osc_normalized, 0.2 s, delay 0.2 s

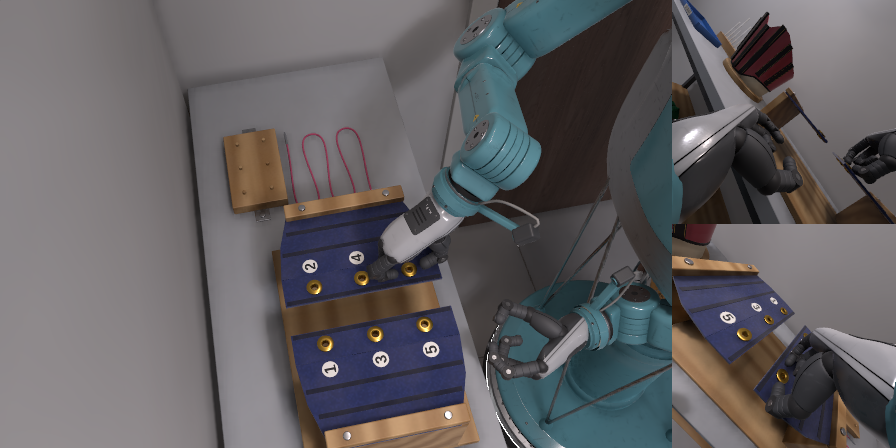R 460 -51 877, 0 0 -100, 100 8 0, 17, tips 17 24 107, 17 70 107, 7 43 70. L 373 37 822, 83 -54 10, -54 -84 0, 15, tips 18 -26 107, 17 -68 107, 6 -43 75. Base. Camera 636 326 1674, -11 -51 -85, -97 25 -3

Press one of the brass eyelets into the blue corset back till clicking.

[0.030, -0.007, 0.095, 0.000, 0.000, 0.000, 0.64, 0.000, 0.000, 0.000, 0.000, 0.000, 0.000, 0.000, 0.000, 0.000, 0.000, 0.000, 0.000, 0.000, 0.000, 0.000, 0.69, 0.000, 0.000, 0.000, 0.000, 0.000, 0.000, 0.000, 0.000, 0.000, 0.000, 0.000, 0.000]
